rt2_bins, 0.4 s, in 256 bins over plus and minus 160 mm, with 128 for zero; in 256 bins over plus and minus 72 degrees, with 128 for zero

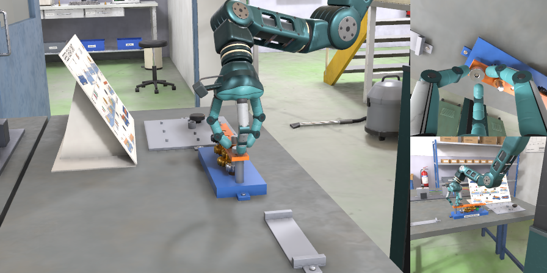R 545 96 103, 0 0 -100, -31 -95 0, 33, tips 0 -26 152, 20 11 151, -21 12 152. Camera 1050 1047 429, -40 -87 -28, -91 42 -2

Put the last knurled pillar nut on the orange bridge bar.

0 108 79 154 129 114 126 192 128 128 128 128 128 128 128 128 128
